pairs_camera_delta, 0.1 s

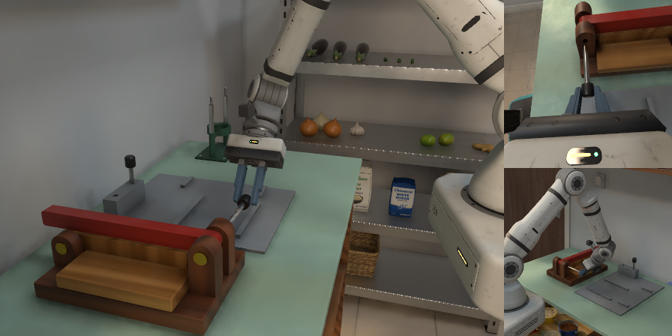R -12 57 893, -20 94 -29, -95 -11 27, 23. Base. Camera 489, 1 -93 -37

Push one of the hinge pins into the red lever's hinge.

position x=-5 y=+3 z=-11 rotation rx=-0.6 ry=-0.5 rz=+0.1 grip=-13 | base forward=+0 left=+0 turn_left=+0.0
